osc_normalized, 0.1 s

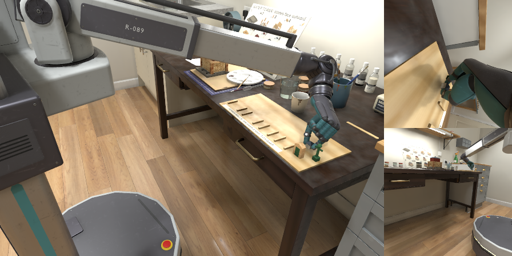R 526 -494 788, -57 15 -81, -24 -97 0, 0, tips 16 34 122, 16 62 122, 7 33 80, -8 29 72, -17 31 64. Base. Camera -150 -777 1267, 53 65 -54, 77 -64 -2

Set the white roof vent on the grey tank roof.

[0.038, 0.112, 0.037, 0.000, 0.000, 0.066, 1.00, 0.000, 0.000, 0.000, 0.000, 0.000, 0.000, 0.000, -0.001, -0.006, 0.000, 0.000, 0.000, 0.000, 0.000, 0.000, 0.000, 0.000, 0.000]
